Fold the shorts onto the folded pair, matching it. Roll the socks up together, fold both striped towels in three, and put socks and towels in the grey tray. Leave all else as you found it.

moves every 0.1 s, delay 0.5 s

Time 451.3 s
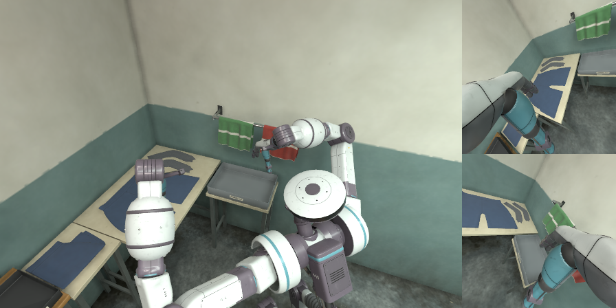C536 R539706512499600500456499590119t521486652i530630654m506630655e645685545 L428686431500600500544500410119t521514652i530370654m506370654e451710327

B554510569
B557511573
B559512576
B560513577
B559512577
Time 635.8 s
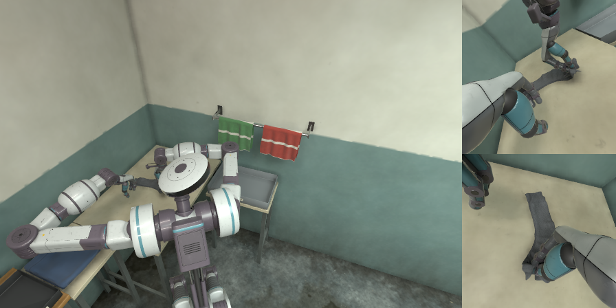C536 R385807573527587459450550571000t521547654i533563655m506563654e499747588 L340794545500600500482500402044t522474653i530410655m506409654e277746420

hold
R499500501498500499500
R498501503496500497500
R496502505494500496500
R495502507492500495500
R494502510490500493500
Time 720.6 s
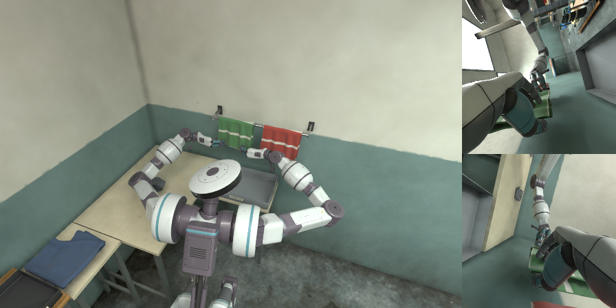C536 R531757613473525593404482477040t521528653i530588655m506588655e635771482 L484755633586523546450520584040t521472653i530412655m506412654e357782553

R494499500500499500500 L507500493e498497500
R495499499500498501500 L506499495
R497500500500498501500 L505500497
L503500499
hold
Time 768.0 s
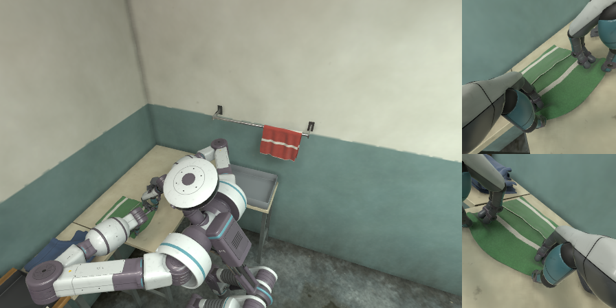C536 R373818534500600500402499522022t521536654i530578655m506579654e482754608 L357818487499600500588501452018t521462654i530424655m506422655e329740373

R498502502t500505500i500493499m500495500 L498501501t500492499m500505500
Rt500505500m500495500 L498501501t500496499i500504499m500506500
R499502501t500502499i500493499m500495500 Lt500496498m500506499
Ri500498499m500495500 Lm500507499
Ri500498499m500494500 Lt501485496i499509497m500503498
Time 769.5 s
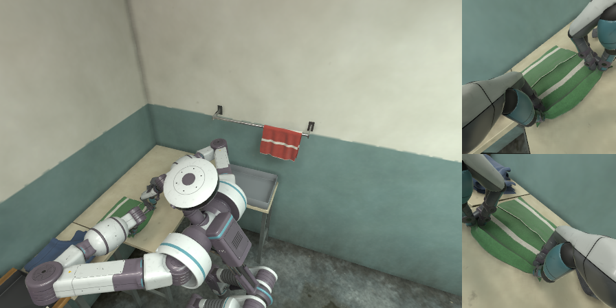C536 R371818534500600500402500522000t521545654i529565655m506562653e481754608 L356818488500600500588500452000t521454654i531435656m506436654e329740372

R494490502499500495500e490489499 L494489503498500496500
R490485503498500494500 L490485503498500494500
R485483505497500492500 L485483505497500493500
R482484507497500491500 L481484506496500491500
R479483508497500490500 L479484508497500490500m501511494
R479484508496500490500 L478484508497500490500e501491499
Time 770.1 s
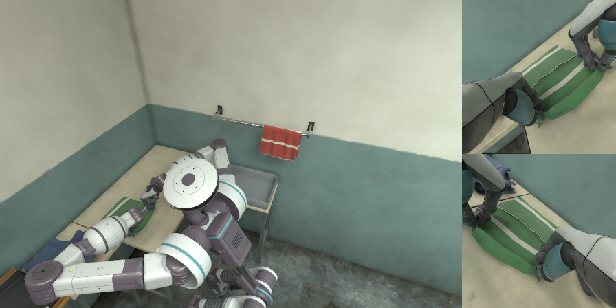C536 R371816535503600499402503522000t521546654i531564655m507563654e479752608 L355816488503600499588497452000t521454654i531435656m506436654e330737372

R480484508496500490500 L478483508496500490500e500491504
R480484508496500490500 L479483508496500489500e499494506
R479484508496500489500 L479485508496500489500
R478486508496500489500 L477486508496500489500
R476490508496500488500e469491489 L475491508496500488500
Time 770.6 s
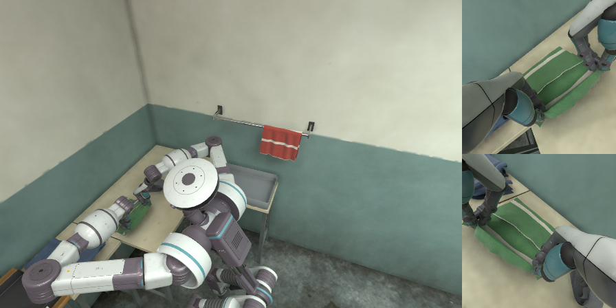C536 R362807538519598493404520521000t521546654i531564655m507562654e468746606 L346808491518598493586481453000t521453654i531436656m506436654e331732371

R475495509496500488500 L474495509496500488500e497502516
R474501509496500488500 L474501509496500488500e497504518
R475506510496500488500 L474505510496500488500
R475509509496499488500 L474510510496500488500
R476513509496499488500 L475513509495500489500
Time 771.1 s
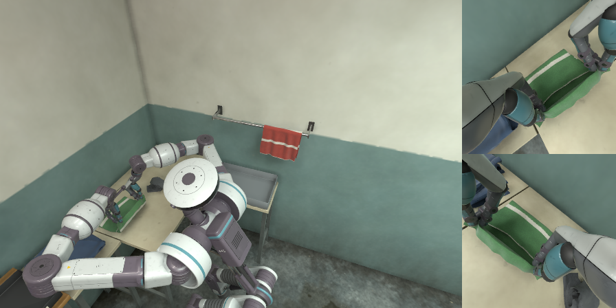C536 R353800541536592486410538519000t521546654i531564655m507562653e457743603 L336799495536592486581462455000t521453654i531436655m507436654e330730374

R476513509497500489500 L475513509496500489500
R477513508497500490500 L476513508496500489500
R479515507497500490500 L478515507496500491500
R480517507497500491500 L480516508497500492500e499511529
R483516507498500493500e473510480 L483517506497500493500
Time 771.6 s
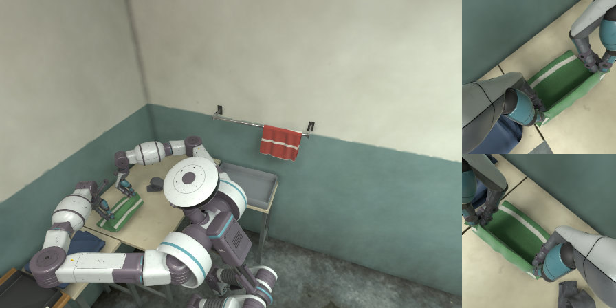C536 R339801546558578478423562514000t521546654i531564655m507562653e434743592 L322801501559578478568438460000t521453654i531436655m507437654e328736389

R487515506499500494500e478507482 L486514505498500494500
R490509504499499496500e485504485 L490509504499501496500
R495508501499499497500 L495508502499501498500
R497503501 L498505500499500499500
hold
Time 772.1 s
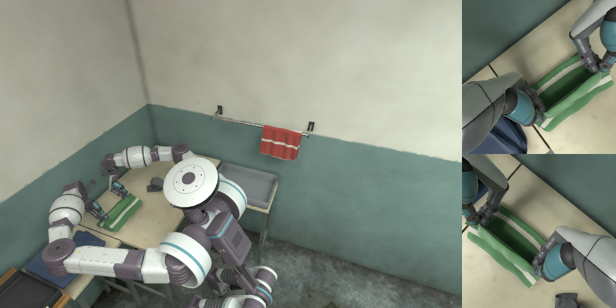C536 R328808551572564473436576509000t521546654i531563655m507562653e416749580 L311808505572564473554424465000t520453654i531436655m507437654e327744404

L500499500
hold
hold
hold
R498501501 L497501501
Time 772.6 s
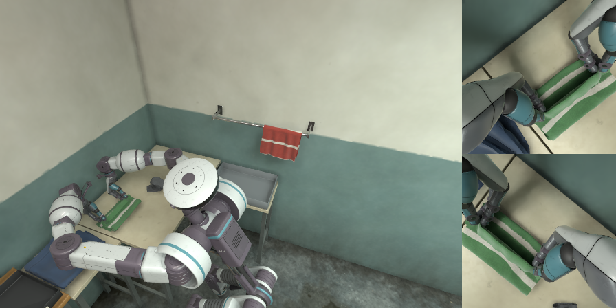C536 R324812552576559472441580507000t521546654i531563655m507562653e411751575 L307812506576559472549420466000t520453654i531436655m507437654e328747409

R496501502 L495501502
R494502502 L494501502
R494502502 L495501501
L497501500
L499501500
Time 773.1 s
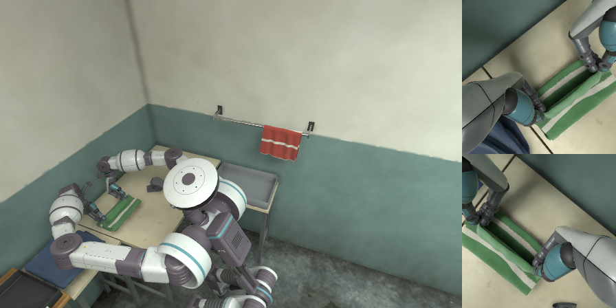C536 R324812552576559472440580508000t521546654i531563655m507562653e411751575 L307812506576559472549420466000t520453654i531436655m507437654e328747410

hold
hold
hold
hold
R500499500t504534485i498479490m499494496 L500499500500500501500t505464484i497522490m500507495
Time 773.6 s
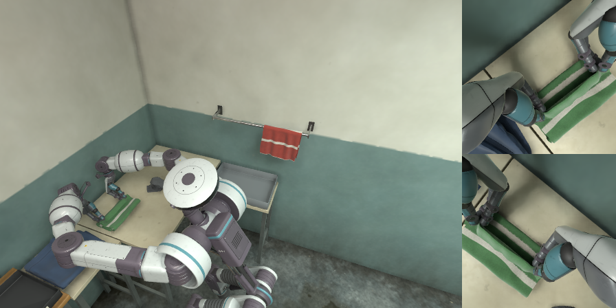C536 R321813553576559472440580508000t521546654i531563655m507562653e409751573 L304813507576559472549420466000t520453654i531436655m507437654e328748411

R501498500500500501500t502511495i499500498m499510500 L500498500t503488494i499497499m499491499
R501498500t501484499i499520501m499522501 L500498499501500501500t501517499i499480501m499477501
R500498501500500501500t502474500i501529500m500527502 L500498500501500501500t501526499i499471499m499472501
R498497500501500503500t501469501i500530499m500523501 L499497500501500504500t501533500i498471498m500477501
R498497500503500507500t500483500i500517499m500524500 L499496501502500507500t500518500i499483498m500483500
R499498500504500511500t500495500i500506499m500522500 L499497501504500511500t500505500i499494500m500487500
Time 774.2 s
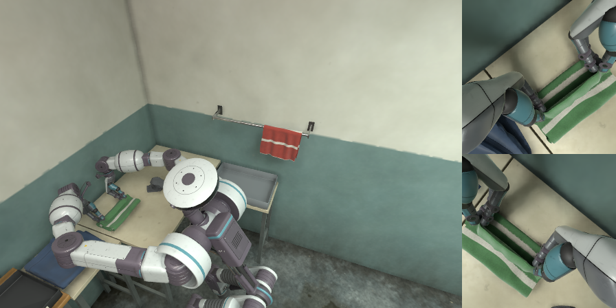C536 R322812553575559472440580508000t520547653i529565655m506564653e409751574 L304812507575559472550420466000t521453654i532435656m507435654e328747411

R499498501505500515500m500520500 L499497500505500514500i500500501m500491500
R500499501506500516500m500515500e528492523 L499497500506500516500m500494500e499485474
R501499500505500516500i500499500m500509501 L500497500506500516500i500501500m500497500
R501498499505500515500m500504501 L502497500506500515500m500501500
R501498499505501515500m500500501 L501498500506500514500m500505500
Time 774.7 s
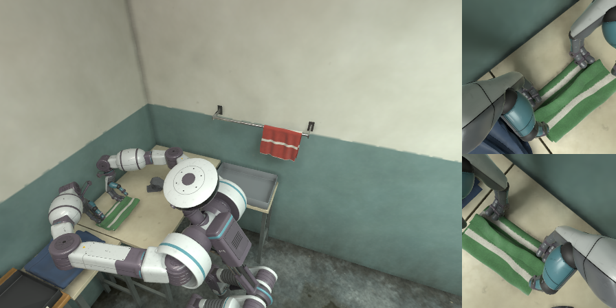C536 R321811553569568475432573511055t521519653i530596654m506593653e414749578 L304811507568568474559428463057t522481653i530403654m506404654e328744406

R501498499504501514500m500496501 L502498499506500513500m500506500
R502499500504500513500m500491501e522497514 L502498499505500512500e502491483
R503499499504500511500m500490500 L502498499504500511500
R503499499503500511500 L503500499504500511500
R503500499503500511500 L503501499504500510500
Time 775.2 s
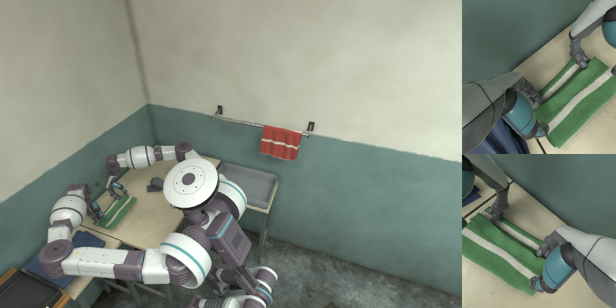C536 R320810554546587484414548518060t522520653i530595654m506607654e428746589 L303810508545587483576452457057t522479653i530405655m506400654e327738394

R503501499503500509500 L503500499504500509500
R502500499502500506500 L503500500502500506500
hold
L499500500
hold
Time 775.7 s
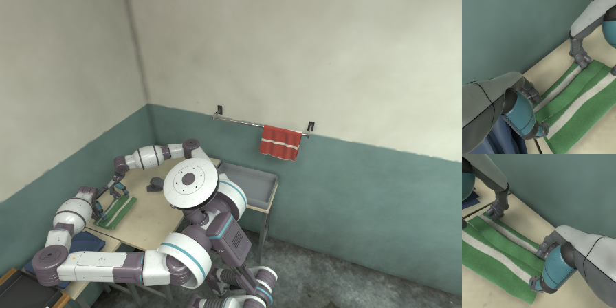C536 R320810554527596490406529520055t522520653i530595654m506596654e437746594 L303810507527596490584471454054t522479653i530405655m506404654e328735387

hold
hold
R496499501500500501500t500503500i500497500m500497500 L502499499501500501500t500497500i500504500m500503500
R493499502501500502500t500506500i500494500m500494500 L505499498501500503500t500494500i500507500m500506500
R499500500502500505500t500509500i500491500m500491500 L508499497502500506500t499491500i500510500m500509500
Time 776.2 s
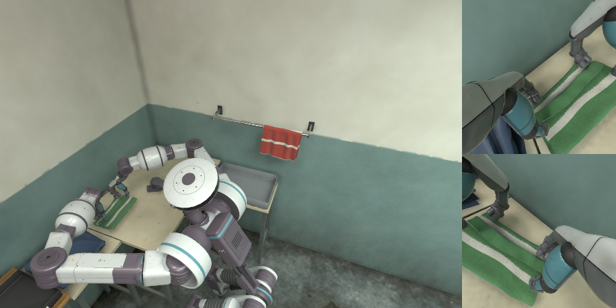C536 R321810553520598492405521521055t522520653i530595654m506596654e441746597 L303810507520598492586478453054t522479653i530405655m506404654e328735384

R508500498503500508500t500511500i500489500m500489500 L510500497503500508500t499489500i500511500m500511500e502494489
R512500497504500509500t500511500i500489500m500489500 L512500496503500508500t500490500i500511500m500511500
R512499496503500509500t500511500i500489500m500489500 L512500496503500508500t500490500i500512500m500511500
R511503496502500506500t500511500i500493500m500490500 L510504495502500506500t500490500i500506500m500510500
R509503497502500505500t500503500i500495500m500495500 L509504496502500505500t500492500i500506500m500504500
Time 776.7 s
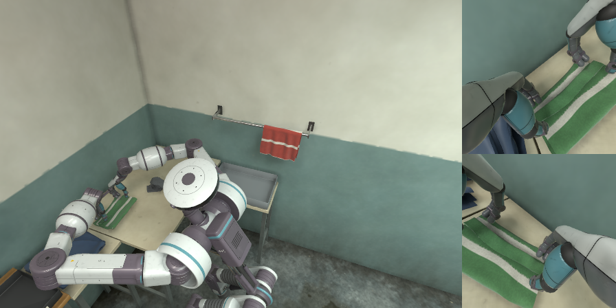C536 R319810554517598494404518521044t522525653i530589654m506590654e442747597 L305810507516599494586483453044t522474653i530411655m506410654e328734382

R509504497502500505500t500504500i500497500m500496500 L509503497502500505500t500497500m500503500
R509504497502500505500t500503499i500497500m500499500 L509503497502500505500t500499499i500503499
R509504497502500506500t501512496i500492497m500496498e512503505 L509503497502500506500t501491497i500507497m500505499
R508505497502500507500t500502499i500499500m499500500e513503505 L508505497502500507500t500499500i500501500m499500500e500501498
R507506497502500507500t499499501 L507506498502500507500t500494498i500504499m500501499
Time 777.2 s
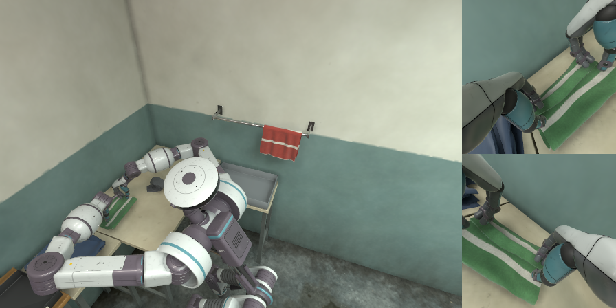C536 R324810552503600499402504522016t522540654i530576654m506575654e450748600 L310810505503600499588497452016t521461653i530424655m506425654e329734378

R506505498502500506500t499495502m500501501 L505505499502500506500t501490497i500506498m500502499
R504507498502500505500 L504508498502500505500t499503501i500497501m500500501
R502507499502500504500 L502507499502500504500t499506502m500499501
R501506499501500503500 L502506499501500502500
R501504500 L501505500
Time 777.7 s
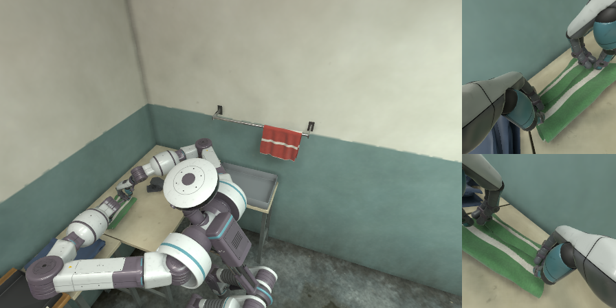C536 R328812550492600503403491522004t522547651i530570653m506572654e456750603 L314812503491600503587509452005t522454652i529430654m506428654e329736375

R500504501 L500504500
hold
R500503500 Lt500502501
Rt500499500
hold
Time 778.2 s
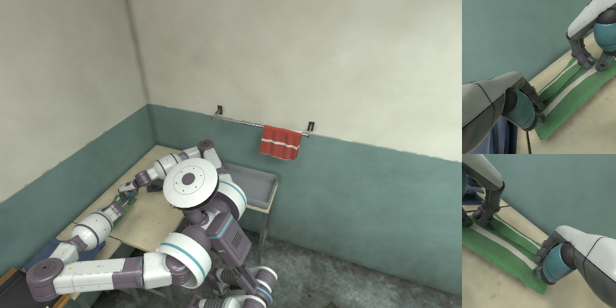C536 R330815550484598506404483521009t521543653i530573654m506573654e460754604 L315815503484599506586517453009t521456653i530427655m506427654e329738375

Lt501503501
R499502501500500499500t500496501i500502500m500502500 Lt501504501i500499500m500498500
R498502501499500498500t500492501i500506500m500506500 L498501501499500499500t501509501i500495500m500495500
R496502501499500497500t500487501i500509500m500509500 L497501502499500498500t500513500i500492499m500492500
R496502502499500497500t500482500i500511500m500513500 L496501502499500497500t500518500i500489500m500490500
R496502502499500497500t500478499i500512500m500515500 L496502501499500497500t500521499i500489500m500489500
R497502501t500476499i500512500m500514500 L497501501499500498500t500522499i500488500m500488500
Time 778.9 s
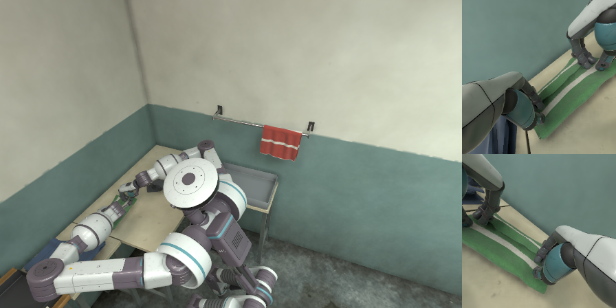C536 R330816550484599506404483521009t521544653i530573655m506573654e460754604 L315816503485599506586517453009t521456653i530427655m506427654e329739375

R497502501499500498500t500475499i500512500m500511500 L497501501499500498500t500523499i500489500m500488500
R497502501t500476498i500511500m500509500 L496501501t499522499i500488500m500488500e500497501
R496502502500500499500t500477498i500511500m500510500 L496501501500500499500t499521498i500489500m500489500e500498500
R497502502500500498500t500479498i500511500m500511500 L496501501500500499500t499519498i500489500m500489500e500499501
R497502501t499482498i500512500m500511500 L496501501500500499500t498518498i500489500m500489500
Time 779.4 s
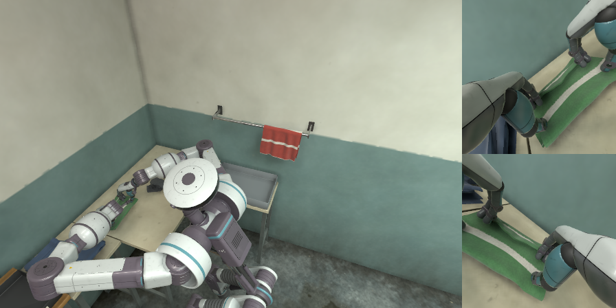C536 R328816551489599504403488522039t522528652i530586654m506589654e458753603 L314816503489599504587512452038t522473652i530414655m506414654e329738376

R497502501t498485499i500512500m500511501e497496499 L496501501500500499500t498515499i500489500m500488500
R497502502499500499500t498489499i500511500m500514500 L497501501t498512499i500488500m500488500
R497501502t497494500m500508500 L497501501500500500500
R497501502t497498500i500504500 L497501501499500500500t497504500
R497501501t496502501 L496500501t497499500
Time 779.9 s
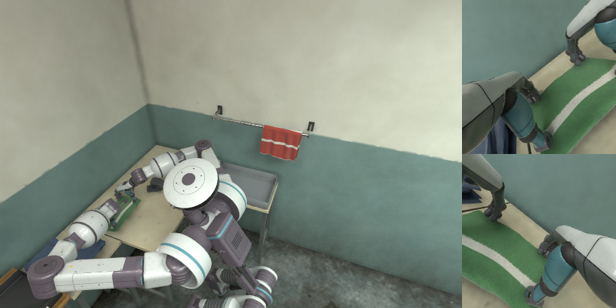C536 R326816551492600503403491522090t524496650i530606654m506606654e455753602 L312816504492600503588509452088t523503650i530395655m506395654e329737377

R497501501t496506501 Lt497496501
R497501502t497510502 L497500501t497492501
R497501502501499501500t497511501 L496500501t498490502
R497501502t498509501 L496500501501501501500t499490501
R497501502t498507501 L497500501t499492501
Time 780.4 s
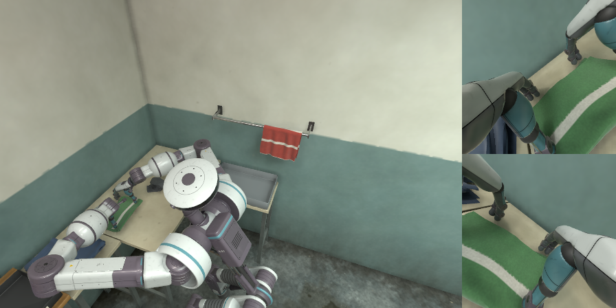C536 R324816552493600502403493522112t523486650i530617655m506618654e454751602 L310816505493600502588507453110t522514650i530383655m506383654e329737378

R496501502500500501500t498505501 L497501501t499494501
R496501502 L496501502t499495501
R497501501t499504500 L496501502
R497501501 L497500501
R496501501t499504501 L497500501500500501500
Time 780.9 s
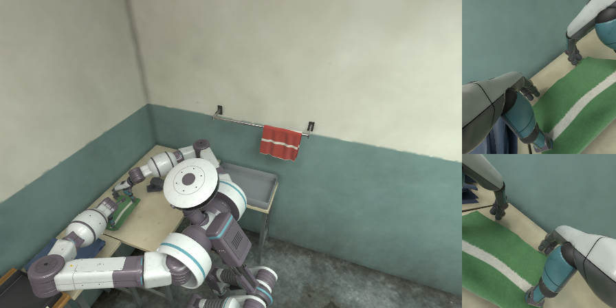C536 R323816552493600503403493522101t521497652i530617655m506618654e453751602 L309816505492600503587508452100t521504652i530383655m506383654e329737378

R496501501 L496500501
R496501501t500502501 L496501501
R497501502500500502500 L497501501
R497501502 L497501502t499500500
R496501501 L497500502501500501500
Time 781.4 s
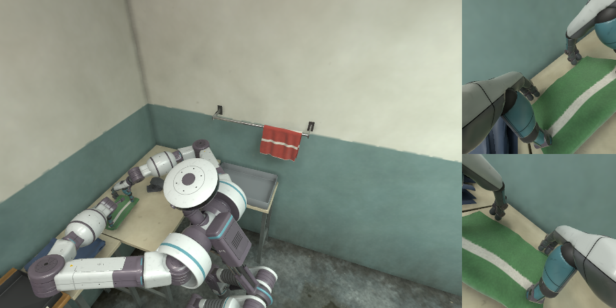C536 R322816553493600503403492522097t520501652i530617655m506618654e452751601 L307816506492600503587508452095t521499653i530383655m506383654e329737378

R496501501 L497500501
R496501501 L497501501t500500501e500498501
Rt500502501 Le500498502
Lt500500501
Rt501501500 L499500500
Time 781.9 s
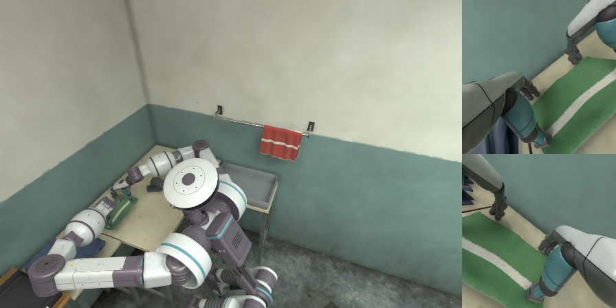C536 R320815554492600503403491522097t521500653i530617655m506618654e451752601 L306815507491600503587509452095t521499653i530383655m506383654e329738378

Lt501500500
R500500500i500498500m500498500 L499500500t501501500i500501500m500502500
R500495500t500504500i500495500m500494500 L499495500t500498499i500505500m500506500
R499487500t500507500i500491500m500491500 L500487500t500494499i500508500m500509500
R499477499t500510500i500490500m500489500e500487500 L500477500t500490499i500511500m500511500e503485498
R500470499500498500500t500511500i500489500m500489500e503483501 L500470499500501500500t500489500i500511500m500511500
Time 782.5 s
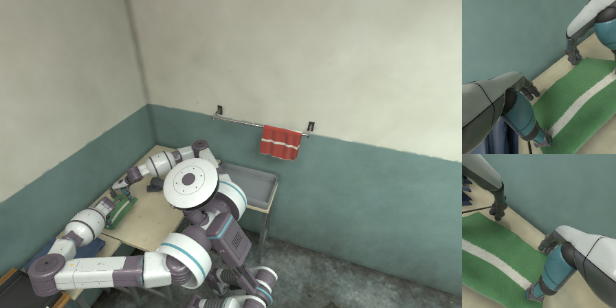C536 R319815554492600503403491522097t521500653i530617655m506618654e451752601 L305815507491600504587509452096t521500654i530383655m506383654e329737379

R503471500499493500500t500511500i500489500m500489500 L502471497501507499500t500489500i500511500m500511500
R505477502498487500500t500511500i500489500m500489500 L502477495502514499500t500489500i500511500m500511500
R508482503497483500500t500510500i500489500m500489500 L501482490502517498500t500489500i500511500m500511500
R511484504496482501500t500509500i500490500m500489500 L502484486503518498500t500490500i500510500m500506500
R514486505496482501500t500509500i500495500m500495500e522498507 L504486483503518498500t500491500i500505500m500505500
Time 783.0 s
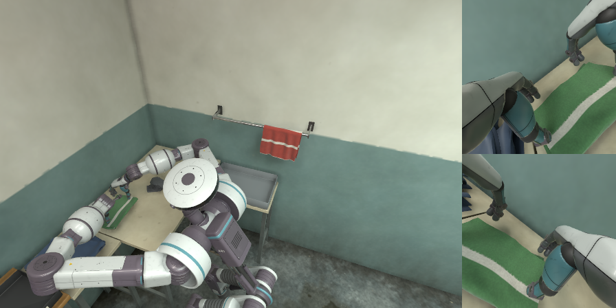C536 R319806554491600503403491521076t522509653i530606655m506606654e451747601 L304806507491600504587510452076t521491653i530395655m506395654e329732377

R517488505496482500500t500502500i500496500m500496500e520499506 L506488481503518498500t500499500m500501500
R518489504496482500500t500502500e519502505 L506490480503518497500t501489498i500509498m500506499e512500466
R518490504496482500500t500501500i500498500m500499500e517504504 L506491480503517497500t500501500i500502500m500502500e512501471
R518490503496482500500t501512498i500492498m500496499 L507490482503517498500t500501500m500500501e510504473
R517491502496483501500t500502500i501500500m499500500e507505502 L507491484503518498500t500491499i500505500m500503500e508506478
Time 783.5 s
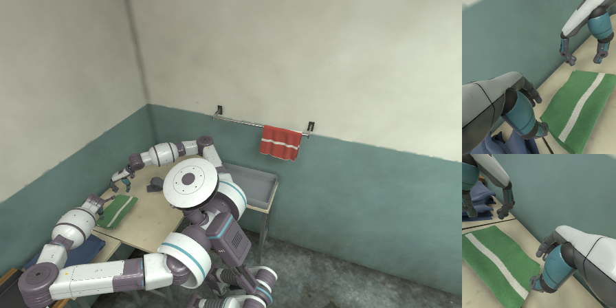C536 R323797555490599497401490495048t522523653i530591655m506591654e458745603 L306797502495599509572510431048t521477653i530409655m506408654e332730365

R516490500497484502500i500502500m500500501e510507502 L507490488504517500500t500500501i500498500m500500501e508506482
R515488498498485504500m500502501e511508502 L508488491505516502500t500495499i500502499m500502499
R516489496500487507500e516506503 L510489492505515506500t500505501i500495500m500498500
R518491496502489510500 L510491491506514508500m500499500
R518489495503490511500 L511490492506514509500i500497501
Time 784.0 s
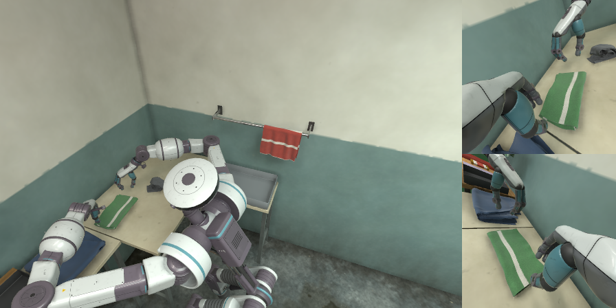C536 R334790556492599487409488460033t522532652i530584654m506587654e469747606 L310791492502599515543512410040t522473653i530414654m506411655e338732347

R519490495503490511500 L511489492506513510500
R519491495503490511500 L512491493506513510500
R518491495502490511500 L512491493507513510500
R518491495502490511500 L511491493506513510500
R518491495502490511500 L510491493506513509500
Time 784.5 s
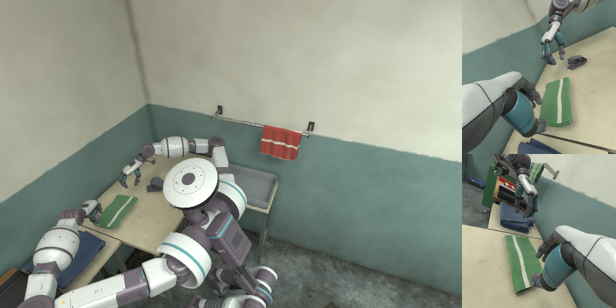C536 R342784554480597487424476440041t521528653i530589654m506588655e479750608 L315784488496597525514525404040t522472653i530412654m506412655e342736337

R517491495503489511500 L510491494506514509500
R516491496503489511500e518502500 L509491494506514510500e506510489
R514491496502490511500 L508491494506513510500e506510490
R513490497502490511500 L508490495507513510500e505512492
R511490497503490511500 L506491496506514509500e503511495
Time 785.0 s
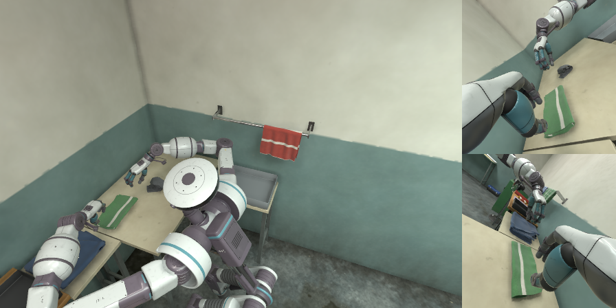C536 R351779551463592487441466427041t521528653i530589654m506589655e489753609 L320779484485592537487535407040t522472653i530411655m506412655e346741330

R508490498503490511500 L504490496506514509500
R506490499503490512500 L502490497506513510500
R504490500503491512500 L501491497507511511500
R502488500504494514500 L501489497508508513500
R501488498505496515500 L501488497508504514500
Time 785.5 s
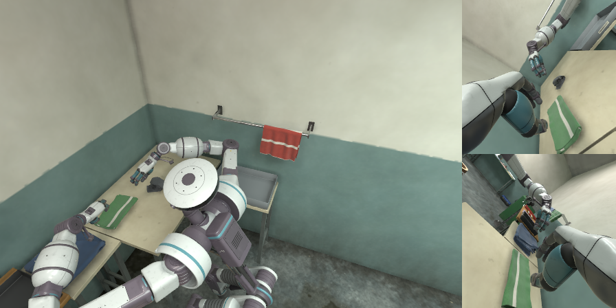C536 R359772549445582484467461414041t521528653i530589654m506589655e501756609 L325773482479582554454541421040t522472653i530412655m506412655e349748324

R501488496506497516500 L502487497509503514500
R501488496506498517500 L501487497510502515500
R500488496506498517500e510501499 L500488498510502515500e508505491
R499487495506497517500 L500487499510503515500e507505491
R498486494506497517500 L500487498510503515500
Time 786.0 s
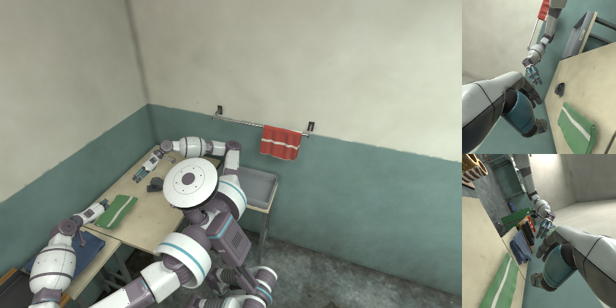C536 R360766548431569481487462408041t521528653i530589654m506589655e504758608 L326767481474569567434538435040t522472653i530412655m506412655e351753323

R497487494505498516500 L500487498509502514500
R497489494505498514500 L499488499508502513500
R497490495504498512500 L499490499507502511500
R497492497503498510500 L499493500506502508500
R498495498502499507500 L499495500504501505500
